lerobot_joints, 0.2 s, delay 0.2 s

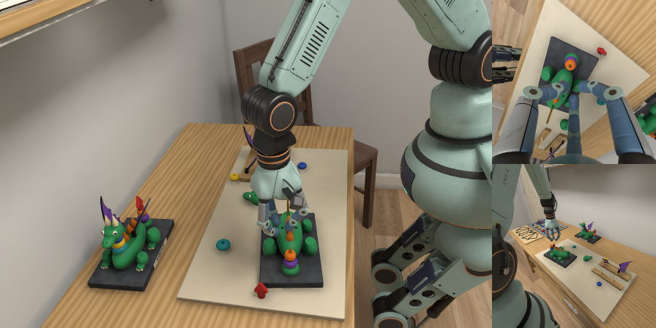R joints -41 32 105 -5 39 43, 347 324 139, -4 1 -100, 100 4 -4, 17, tips 0 -17 146, 14 8 146, -14 8 146. Torso joints 281. Base. Camera 243 934 684, 22 -81 -54, -98 -20 -8
{"j1.pos": -40.8, "j2.pos": 31.6, "j3.pos": 105.0, "j4.pos": -5.2, "j5.pos": 39.0, "j6.pos": 42.6, "grip.pos": 12, "thumb_x.pos": 0.0, "thumb_y.pos": -16.6, "thumb_z.pos": 146.3, "index_x.pos": 14.0, "index_y.pos": 8.2, "index_z.pos": 146.2, "middle_x.pos": -14.1, "middle_y.pos": 8.1, "middle_z.pos": 146.1, "t1.pos": 280.9, "forward.pos": 0.0, "left.pos": 0.0, "turn_left.pos": 0.0}

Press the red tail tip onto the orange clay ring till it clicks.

{"j1.pos": -43.1, "j2.pos": 37.5, "j3.pos": 96.7, "j4.pos": -6.2, "j5.pos": 40.9, "j6.pos": 92.0, "grip.pos": 14, "thumb_x.pos": 0.0, "thumb_y.pos": -18.2, "thumb_z.pos": 147.1, "index_x.pos": 15.6, "index_y.pos": 9.3, "index_z.pos": 146.3, "middle_x.pos": -15.4, "middle_y.pos": 9.0, "middle_z.pos": 146.1, "t1.pos": 280.8, "forward.pos": -0.2, "left.pos": 0.2, "turn_left.pos": 0.0}
